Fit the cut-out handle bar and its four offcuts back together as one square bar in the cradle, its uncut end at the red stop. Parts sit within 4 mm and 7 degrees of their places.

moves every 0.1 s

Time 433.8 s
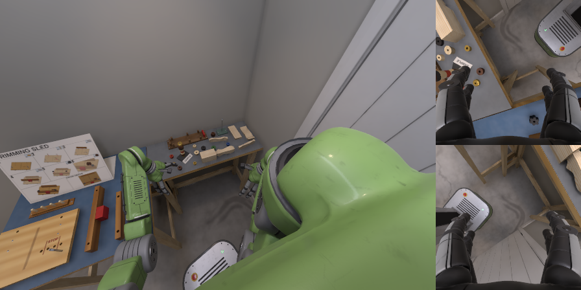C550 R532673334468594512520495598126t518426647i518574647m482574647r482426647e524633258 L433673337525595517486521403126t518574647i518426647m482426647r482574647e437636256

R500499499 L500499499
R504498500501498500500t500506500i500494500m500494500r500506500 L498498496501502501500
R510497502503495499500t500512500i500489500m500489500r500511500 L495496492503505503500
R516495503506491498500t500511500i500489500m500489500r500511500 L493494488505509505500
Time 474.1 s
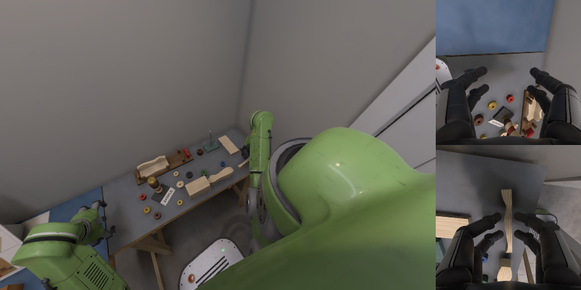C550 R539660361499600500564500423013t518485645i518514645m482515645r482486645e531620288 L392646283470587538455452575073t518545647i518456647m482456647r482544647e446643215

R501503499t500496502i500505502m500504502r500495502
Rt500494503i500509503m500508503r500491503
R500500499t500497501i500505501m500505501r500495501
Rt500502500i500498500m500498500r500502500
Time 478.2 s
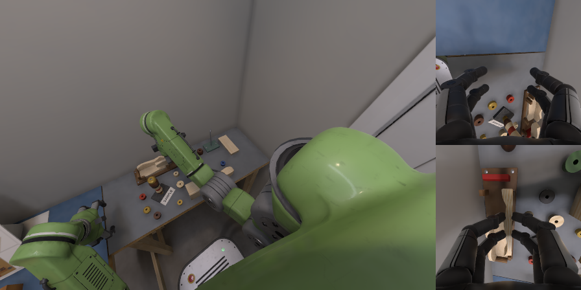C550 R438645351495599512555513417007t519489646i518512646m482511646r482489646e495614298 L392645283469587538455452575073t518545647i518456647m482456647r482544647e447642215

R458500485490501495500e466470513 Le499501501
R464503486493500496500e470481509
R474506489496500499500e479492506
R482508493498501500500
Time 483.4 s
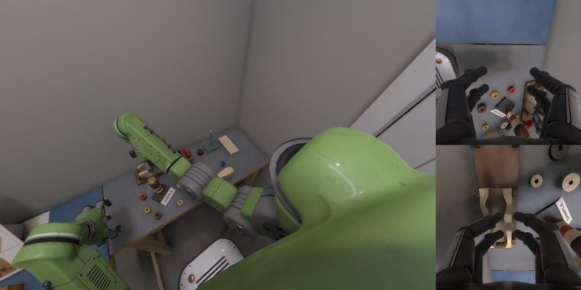C550 R420650344500600501554501416017t519483646i518517646m482517646r482483646e481608302 L399643283473588539454453575073t518545647i518456647m482456647r482544647e449641213

R493476493503505501500t500486500i500514500m500514500r500486500 L551496500505502492500
R496481492506510503500t500484500i500517500m500517500r500483500 L554497500505503491500
R505489492508514504500t500483500i500518500m500518500r500482500 L555499501504503490500
R522494500509517505500t500487500i500514500m500514500r500486500 L555499505503504490500
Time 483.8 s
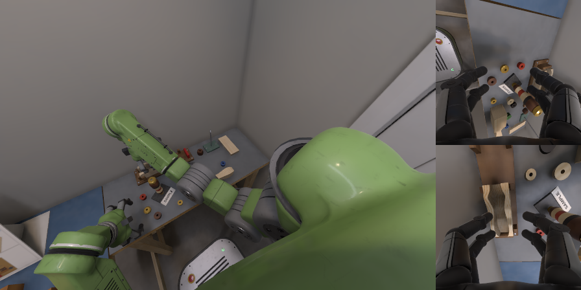C550 R418641342497600509542509410056t519464647i518535646m482535646r482465646e482607299 L422641283485588545451453573073t518545647i518456647m482456647r482544647e452641206

R537495508510518506500 L555499509501504490500
R545496513510518507500 L553498514498504489500
R546496514510517507500 L551498519495504489500
R545496514509517507500 L547498524492504489500
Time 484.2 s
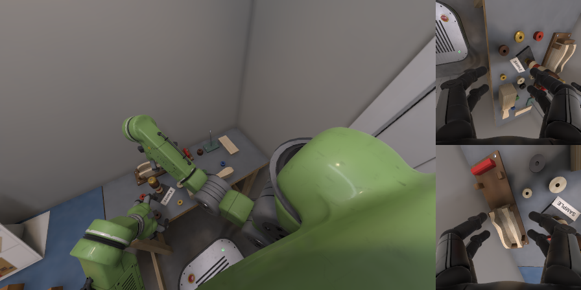C550 R434639346491597524517525405071t519456646i518543646m482543646r482457646e495617294 L443641289499590544448462577073t518545647i518456647m482456647r482544647e450640208

R545496515509518508500 L542499528490504489500
R546496515508518508500 L537499530489503489500
R546495515507518508500 L533498532488503489500
R546494516506518508500 L530498533488503489500
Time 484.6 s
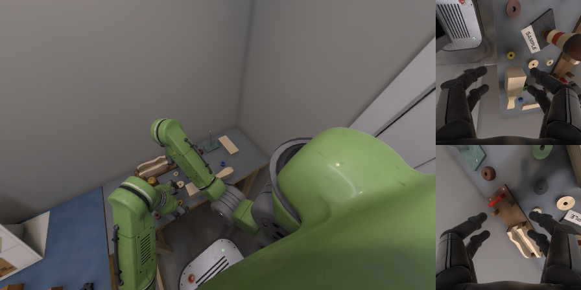C550 R452637353487592538489537408071t519456646i518543646m482544646r482456646e507626289 L459641300514595528448483584073t518545647i518456647m482456647r482544647e450629223

R547494516505518508500 L527499534487502489500
R547493516504517508500 L526500534487502489500
R547492517503518507500 L525501534487501490500
R547491517501518507500 L523503531490501491500
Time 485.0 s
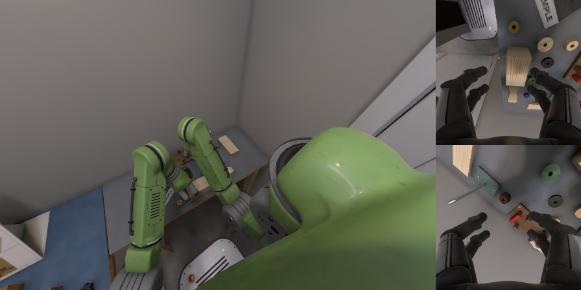C550 R471634360486587546462539416071t519456646i518543646m482544646r482456646e516630286 L471641314528596508449508586073t518545647i518456647m482456647r482544647e450618241

R547490517501518507500e513499499 L520506527492500492500
R547489517500517506500 L515509519496500495500
R546488517500517506500 L510511512498500497500
R546487517499518506500 L504509505
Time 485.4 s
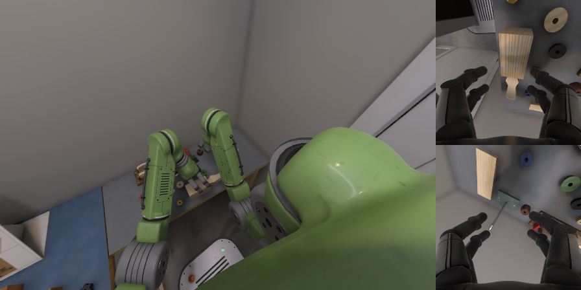C550 R490630367489586549439533428071t519456646i518543646m482544646r482456646e521630286 L478645322535594499451519585073t518545647i518456647m482456647r482544647e451618252

R545487517499518506500 L501506501
R546486517500517506500 L499502500
R544487517500516506500 L499501499
R537488514501513505500
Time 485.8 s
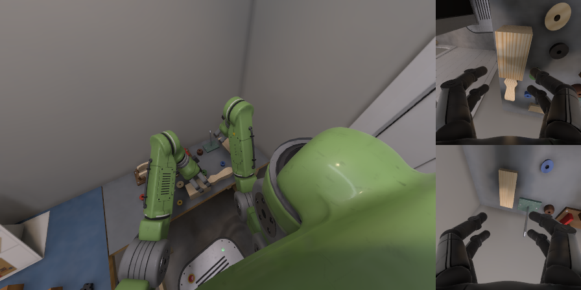C550 R509625375493586550421526445071t519456646i518543646m482544646r482456646e524627292 L478647323536593500451519585073t518545647i518456647m482456647r482544647e451619253

R528492510501509503500 L500500499
R518494505501505501500
R510496503500503500500
R504497501
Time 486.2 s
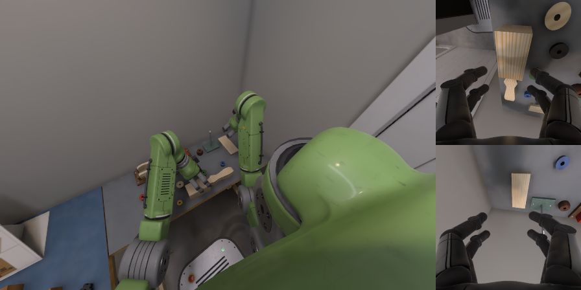C550 R518622378494586551415523452071t519456646i518543646m482544646r482456646e526626295 L478647323536593500451519585073t518545647i518456647m482456647r482544647e451620253

hold
R500499498
hold
L500500498
L500505498
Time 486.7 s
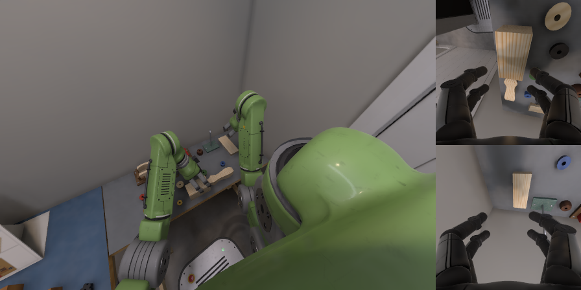C550 R519622379495586551415523453071t519456646i518543646m482544646r482456646e526626295 L478647323536593500451519585073t518545647i518456647m482456647r482544647e451620252

L499512497e499506497
L499518498t500496500i500506500m500506500r500494500e499508495
L499520498t500498500i500502500m500502500r500498500
L500518498t500496500i500505500m500505500r500495500
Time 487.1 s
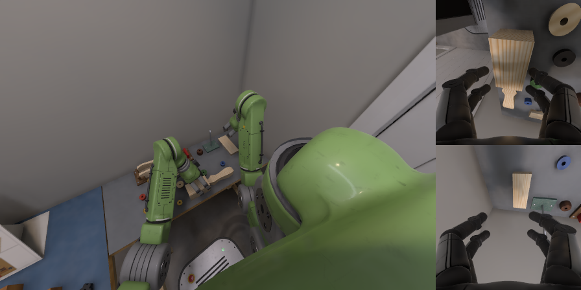C550 R518622379495586551415523453071t519456646i518543646m482544646r482456646e527626295 L478655322536593499451520585068t518542647i518459647m482459647r482541647e451623251

L500514499501500500500t500499500i500499500m500499500r500501500
L500510499i500499500m500499500r500501500
L500506499t500501500i500499500m500499500r500501500
hold
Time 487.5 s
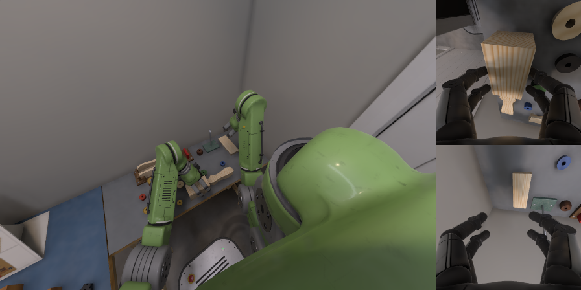C550 R519622379495586551415523453071t519456646i518543646m482544646r482456646e527626295 L478659323536593500451519585067t518541647i518459647m482459647r482541647e451626250

hold
hold
Lt500494500i500505500m500505500r500494500
Lt500490500r500490500
Lt500495500i500505500m500505500r500495500
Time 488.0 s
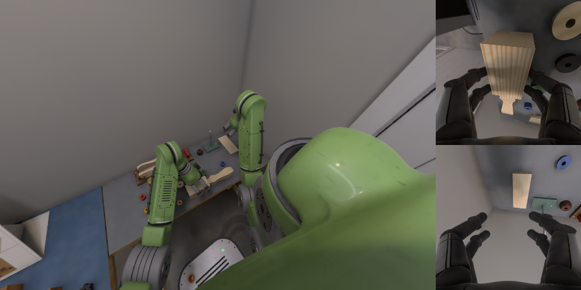C550 R519622379495586551415523453071t519456646i518543646m482544646r482456646e526626295 L478658323536593500451519585057t518535647i518462647m482462647r482535647e451626250

Lt500500499i500505500m500505500r500495500
Lt500502500i500505500m500501500
Lt500494499i500507499m500507499r500493499
Lt500482497i500522495m500522495r500477494
Lt500473492i500536488m500537488r500463487
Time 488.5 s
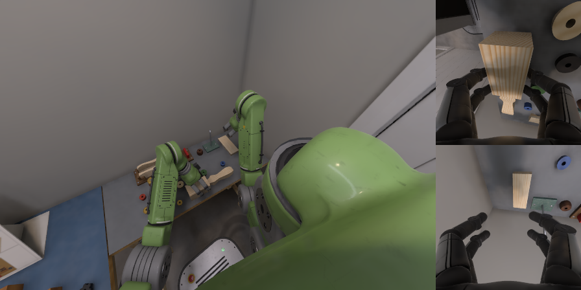C550 R518622379495586551415523453071t519456646i518543646m482544646r482456646e526626295 L478659323536593500451519585052t518534647i518466647m482465646r482532647e451626250

Lt500473491i500537486m500538486r500462485
Lt500477493i500532489m500533489r500468488
Lt500481495i500528492m500528492r500472491
Lt500483495i500525493m500525493r500475492
Lt500484496i500523494m500523494r500477493
L499496498t500485497i500521495m500522495r500478494
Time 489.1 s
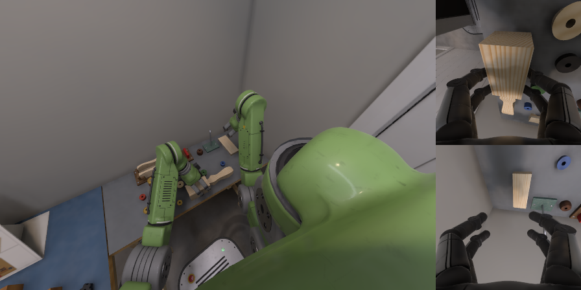C550 R519622379495586551415523453071t519456646i518543646m482544646r482456646e526626295 L478658323536593500451519585051t518534646i518467646m482465646r482532646e451626250

L499491498m500521495r500478494
L499483499500497499500
L500476498500493499500
L499472497500486500500
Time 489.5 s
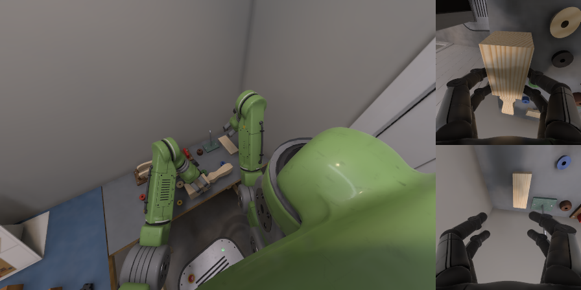C550 R519622379495586551415523453071t519456646i518543646m482544646r482456646e527626295 L477651322536593503445519582051t518534646i518467646m482465646r482533646e451624250

L498472496499479499500
L497473495499475499500e499495491
L496475494499473499500
L496475494499472499500
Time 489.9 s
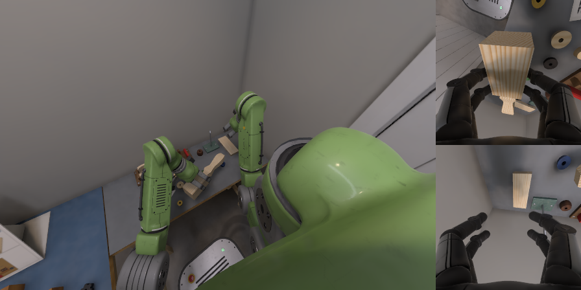C550 R519623379495586551415523453071t519456646i518543646m482544646r482456646e527626295 L476642321534593514420521556051t518534646i518467646m482465646r482533646e451623246

L496476493499471498500
L495476494499472498500
L494477495499472499500
L491480497500472499500
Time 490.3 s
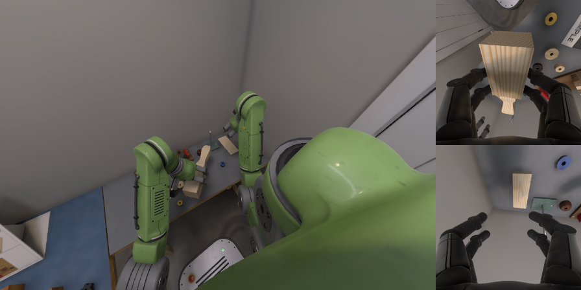C550 R519623379495586551415523453071t519456646i518543646m482544646r482456646e527626295 L474632320527593526405523519051t518534646i518467646m482465646r482533646e452623244

L487485501500472499500
L485494506500472498500
L485502511500472499500
L485507513500472499500
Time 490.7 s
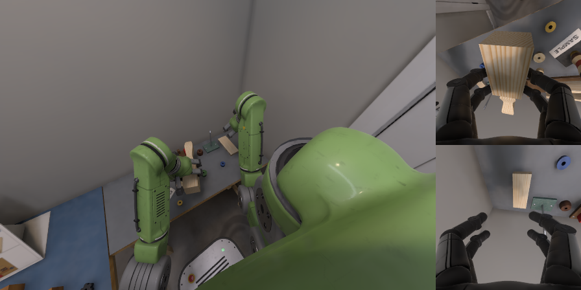C550 R519623379495586551415523453071t519456646i518543646m482544646r482456646e527626295 L467631324516592535405524480051t518534646i518467646m482465646r482533646e452625245

L485507514500472499500
L485506515501472499500
L486505516501471499500
L486504516501471499500
